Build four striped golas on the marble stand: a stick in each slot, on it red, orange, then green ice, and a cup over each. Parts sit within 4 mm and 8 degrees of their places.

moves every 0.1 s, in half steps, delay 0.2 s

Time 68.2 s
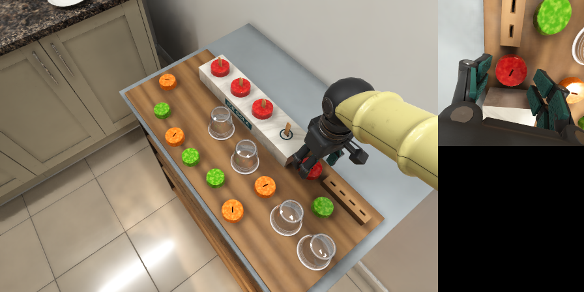C560 R553655329500600500409500458070e571540224

R498522498
R498540500
R500536500
R500518500
R498506498
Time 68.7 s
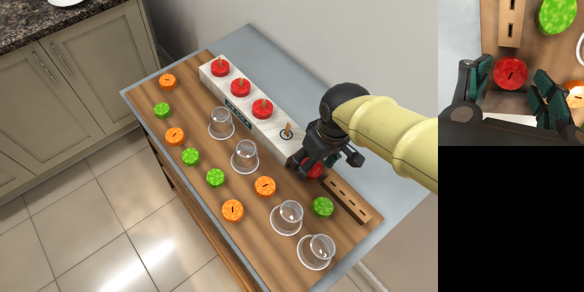C560 R553661329500600500409500458070e571542227

R498502500500500500481
hold
hold
hold
R498494500
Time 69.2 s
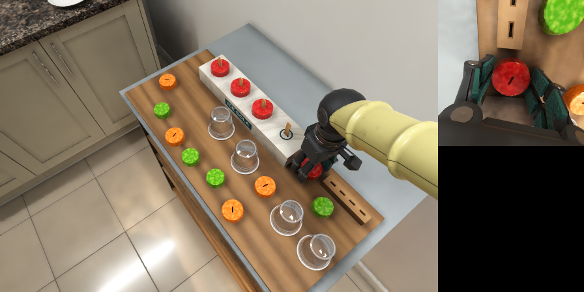C560 R553663328500600500409500458056e571542227

R498474502500498500493e502496488
R498446502500494500504e501490478
R494416506500484500500e495480472
R487394516500476500500e491476476
R473392535498470500500e482476499
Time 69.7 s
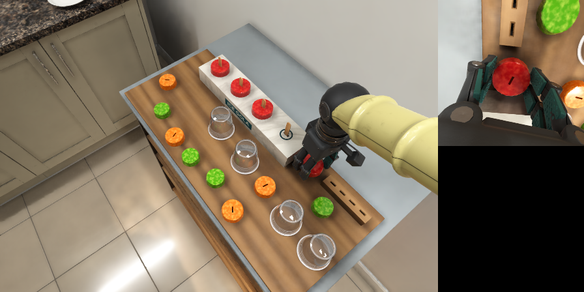C560 R553655329500600500411500455056e571540223

R458406554498466500500e475482527
R445442570500468500500e470492555
R441478574500474500500e467502569
R456508554500484500500
R475522531500492500500
